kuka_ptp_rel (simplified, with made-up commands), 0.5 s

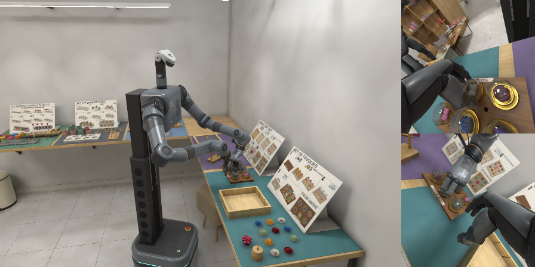R joints 26 52 -55 116 42 -50 14, 497 -83 110, -1 -2 -100, 64 76 -2, 59, tips 16 9 124, 27 84 125, 6 84 125, -13 40 67. L joints 30 25 -37 83 74 -86 -82, 490 74 49, 0 0 -100, 49 87 0, 44, tips 16 -17 123, 26 -78 124, 6 -76 124, -13 -40 64. Torso joints 789. Base. Camera 652 -1449 871, -23 91 -35, 97 24 -1

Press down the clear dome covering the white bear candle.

R: PTP_REL {A1 0.05, A2 -0.08, A3 -0.03, A4 -0.03, A5 -0.06, A6 -0.07, A7 0.05}
R: GRIP(59.0)
L: PTP_REL {A1 -0.07, A2 0.35, A3 0.25, A4 0.02, A5 0.25, A6 -0.18, A7 -0.32}
L: GRIP(43.2)
L: SET_thumb({thumb_x -1.4, thumb_y 17.1, thumb_z 2.9})
L: SET_index({index_x 0.9, index_y -9.2, index_z 1.2})
L: SET_middle({middle_x 0.0, middle_y -8.5, middle_z 2.0})
L: SET_ring({ring_x -0.1, ring_y 0.0, ring_z -1.3})
